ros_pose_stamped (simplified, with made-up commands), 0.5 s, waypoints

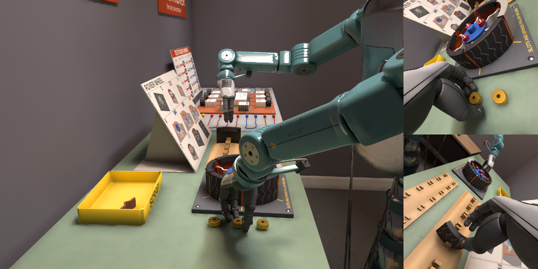R 494 -358 93, 0 0 -100, 1 100 0, 24, tips 15 27 125, 24 66 125, 7 66 125. L 440 217 6, 0 0 -100, -57 82 0, 33, tips 15 -23 124, 24 -71 125, 7 -71 125. Base. Camera 421 888 387, 13 -95 -27, -99 -13 -2
right_pose: {position: {x: 0.4936, y: -0.3576, z: 0.0930}, orientation: {x: -0.004, y: -1.000, z: -0.002, w: 0.001}}
right_gripper: {position: 0.0237}
right_thumb: {thumb_x: 0.0146, thumb_y: 0.0275, thumb_z: 0.1246}
right_index: {index_x: 0.0235, index_y: 0.0664, index_z: 0.1254}
right_middle: {middle_x: 0.0069, middle_y: 0.0659, middle_z: 0.1249}
left_pose: {position: {x: 0.4404, y: 0.2168, z: 0.0057}, orientation: {x: -0.296, y: 0.955, z: -0.001, w: 0.001}}
left_gripper: {position: 0.0332}
left_thumb: {thumb_x: 0.0153, thumb_y: -0.0226, thumb_z: 0.1244}
left_index: {index_x: 0.0243, index_y: -0.0706, index_z: 0.1250}
left_middle: {middle_x: 0.0067, middle_y: -0.0711, middle_z: 0.1250}
base: {forward: 0.0000, left: 0.0000, turn_left: 0.000}

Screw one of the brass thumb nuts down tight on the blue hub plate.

right_pose: {position: {x: 0.4935, y: -0.3575, z: 0.0932}, orientation: {x: -0.004, y: -1.000, z: -0.002, w: 0.001}}
right_gripper: {position: 0.0236}
right_thumb: {thumb_x: 0.0147, thumb_y: 0.0276, thumb_z: 0.1246}
right_index: {index_x: 0.0235, index_y: 0.0667, index_z: 0.1254}
right_middle: {middle_x: 0.0069, middle_y: 0.0658, middle_z: 0.1250}
left_gripper: {position: 0.0031}
left_thumb: {thumb_x: 0.0168, thumb_y: -0.0433, thumb_z: 0.1199}
left_index: {index_x: 0.0230, index_y: -0.0595, index_z: 0.1234}
left_middle: {middle_x: 0.0057, middle_y: -0.0591, middle_z: 0.1226}
base: {forward: 0.0001, left: 0.0000, turn_left: 0.000}
